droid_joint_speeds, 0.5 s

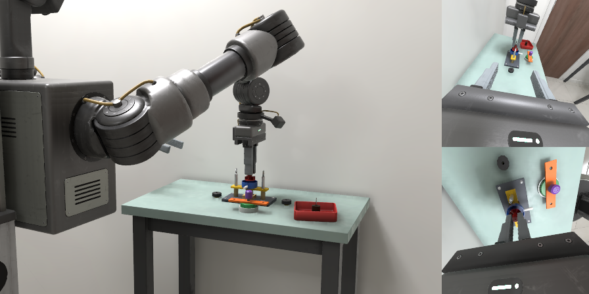R joints 122 27 -124 92 -71 27 56, 567 -265 85, 0 0 -100, -100 -9 0, 11. L joints 105 29 -124 107 15 9 -88, 541 -37 132, 11 -96 -26, -99 -11 0, 70. Torso joints 561. Base. Camera -719 -887 379, 86 48 -16, 48 -87 1

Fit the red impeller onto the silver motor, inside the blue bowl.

[-0.03, 0.01, 0.00, 0.01, 0.02, -0.03, 0.01, 1.00, 0.00, 0.00, 0.00, 0.00, 0.00, 0.00, 0.00, 0.37, 0.000, 0.000, 0.000, 0.000]
